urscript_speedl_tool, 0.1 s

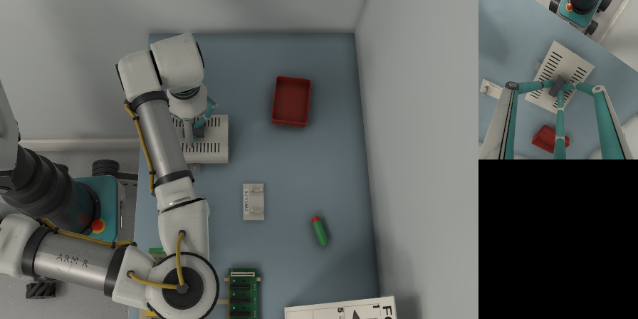R -104 1005 441, -1 100 0, 0 0 100, 11, tips 0 -16 197, 4 9 195, -4 9 195. Camera 1071, 0 94 35, 100 0 0

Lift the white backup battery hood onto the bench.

speedl(in_tool([0.002, 0.005, -0.082, -0.01, -0.03, 0.00]), a=5)
rq_move(190)
set_thumb([0.000, -0.007, 0.009])
set_index([0.000, 0.000, 0.000])
set_middle([0.000, 0.000, 0.000])
